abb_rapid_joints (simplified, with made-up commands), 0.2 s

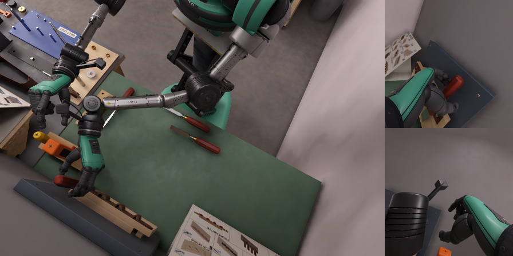R joints 41 24 -41 91 11 -8 44, 640 11 1144, 65 61 -45, 48 13 87, 37, tips 15 12 124, 15 82 125, 6 44 74, -10 40 66, -21 39 60. L joints 50 1 -37 63 -48 -77 145, 722 152 1097, 94 6 -34, 1 -99 -14, 52, tips 15 -13 125, 24 -80 126, 6 -80 126, -10 -40 66, -22 -39 59. Torso joints 342. Base. Camera 545 414 1732, -26 -21 -94, -70 71 4
T_ROB_R: MoveAbsJ [41.3,24.0,-41.1,91.5,10.7,-8.4,43.6], v10, fine, tool0;
T_ROB_R: g_MoveTo 36.5;
T_ROB_R: Set_thumb [15.2,11.6,124.3];
T_ROB_R: Set_index [15.1,82.5,125.1];
T_ROB_R: Set_middle [6.1,43.7,74.4];
T_ROB_R: Set_ring [-9.8,39.7,65.9];
T_ROB_R: Set_little [-21.5,38.5,59.5];
T_ROB_L: MoveAbsJ [50.3,0.5,-37.0,63.1,-47.7,-77.2,145.0], v10, fine, tool0;
T_ROB_L: g_MoveTo 51.8;
T_ROB_L: Set_thumb [15.0,-13.3,124.8];
T_ROB_L: Set_index [23.8,-80.0,125.5];
T_ROB_L: Set_middle [6.0,-80.3,125.7];
T_ROB_L: Set_ring [-9.8,-40.2,66.1];
T_ROB_L: Set_little [-21.6,-39.4,59.5];
Set_torso [341.8];
Set_base [0.0,0.0,0.0];

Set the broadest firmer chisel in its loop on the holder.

T_ROB_R: g_MoveTo 36.0;
T_ROB_R: Set_thumb [15.2,11.5,124.5];
T_ROB_R: Set_index [15.1,82.6,125.1];
T_ROB_R: Set_middle [5.8,43.7,74.0];
T_ROB_R: Set_ring [-9.9,39.8,65.9];
T_ROB_R: Set_little [-21.3,38.5,59.5];
T_ROB_L: MoveAbsJ [50.3,0.6,-37.0,63.1,-47.6,-77.1,144.9], v10, fine, tool0;
T_ROB_L: g_MoveTo 51.9;
T_ROB_L: Set_thumb [15.2,-13.9,124.7];
T_ROB_L: Set_index [24.4,-79.5,126.3];
T_ROB_L: Set_middle [6.2,-80.4,125.8];
T_ROB_L: Set_ring [-10.2,-40.3,65.9];
T_ROB_L: Set_little [-21.4,-39.4,59.5];
Set_base [0.2,-0.1,0.0];
